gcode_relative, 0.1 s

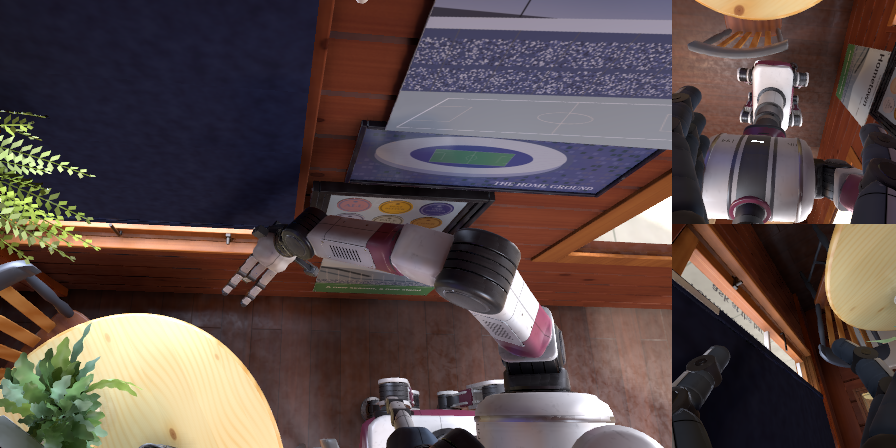R 593 -440 1073, 42 -9 -90, 39 92 9, 87, tips 0 -56 145, 23 103 129, 0 48 146, -23 103 129. L 385 -56 1433, 0 0 -100, 0 -100 0, 126, tips 0 76 145, 23 -74 147, 0 -74 147, -23 -74 147. Camera 545 -104 2163, -10 -36 -93, -99 -1 11

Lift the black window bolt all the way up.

T1 G91 G1 X4.4 Y-1.9 Z-20.5 A-1.4 B-3.0 C-2.2 S79.1
T1 M100 (thumb) 0.0 1.7 0.0
T1 M100 (middle) 0.0 -1.4 0.0
